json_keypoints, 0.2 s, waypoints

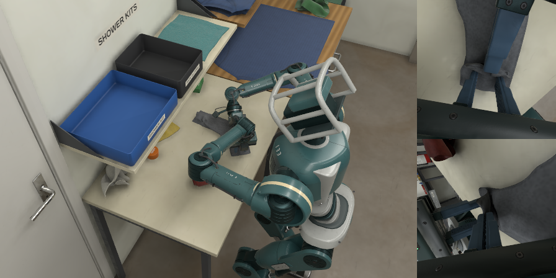R 347 -189 815, -46 68 -58, 33 -48 -82, 2. L 328 -160 802, 14 -22 -97, -83 -55 0, 30. Base. Camera -55 982 2255, 28 -59 -76, -91 -41 -1
{"right": {"points": [401.8, -270.1, 884.2, 343.5, -183.6, 823.9, 350.6, -194.1, 805.9]}, "left": {"points": [310.7, -133.8, 918.1, 307.1, -173.7, 802.3, 349.0, -146.0, 802.3]}, "base": [0.0, 0.0, 0.000]}

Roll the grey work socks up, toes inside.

{"right": {"points": [401.3, -269.2, 886.0, 340.7, -179.0, 832.1, 352.4, -195.9, 802.6]}, "left": {"points": [311.0, -134.2, 914.9, 307.3, -173.8, 799.0, 349.2, -145.9, 799.0]}, "base": [0.0, -0.2, 0.000]}
